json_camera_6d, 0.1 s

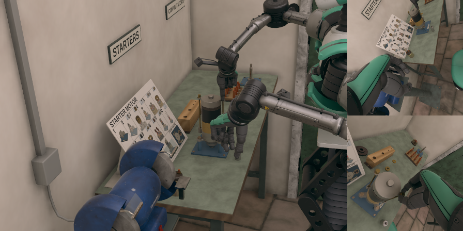R 190 -76 1775, 5 90 44, 10 -44 89, 1, tips 17 35 125, 17 57 126, 6 45 63, -10 43 56, -22 41 51. L 155 89 1205, 5 90 44, 38 39 -84, 24, tips 15 -27 124, 23 -67 125, 6 -66 125, -10 -41 66, -21 -39 60. Base. Camera 956, -5 -90 -44
{"right": {"position": [0.190, -0.076, 1.775], "rotation": [-0.994, 0.000, 0.111, 0.100, -0.443, 0.891], "gripper": 0.001, "thumb": [0.017, 0.035, 0.125], "index": [0.017, 0.057, 0.126], "middle": [0.006, 0.045, 0.063], "ring": [-0.010, 0.043, 0.056], "little": [-0.022, 0.041, 0.051]}, "left": {"position": [0.155, 0.089, 1.205], "rotation": [0.923, -0.210, 0.322, 0.381, 0.391, -0.837], "gripper": 0.024, "thumb": [0.015, -0.027, 0.124], "index": [0.023, -0.067, 0.125], "middle": [0.006, -0.066, 0.125], "ring": [-0.010, -0.041, 0.066], "little": [-0.021, -0.039, 0.060]}, "base": [0.000, 0.000, 0.000]}

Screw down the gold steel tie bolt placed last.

{"right": {"position": [0.189, -0.076, 1.775], "rotation": [-0.999, 0.036, 0.038, 0.018, -0.440, 0.898], "gripper": 0.002, "thumb": [0.017, 0.034, 0.125], "index": [0.017, 0.059, 0.126], "middle": [0.006, 0.045, 0.063], "ring": [-0.010, 0.042, 0.056], "little": [-0.021, 0.041, 0.051]}, "left": {"position": [0.155, 0.089, 1.205], "rotation": [0.923, -0.210, 0.322, 0.381, 0.391, -0.838], "gripper": 0.025, "thumb": [0.015, -0.027, 0.124], "index": [0.023, -0.067, 0.125], "middle": [0.006, -0.067, 0.125], "ring": [-0.010, -0.040, 0.066], "little": [-0.021, -0.039, 0.060]}, "base": [0.000, 0.000, 0.000]}
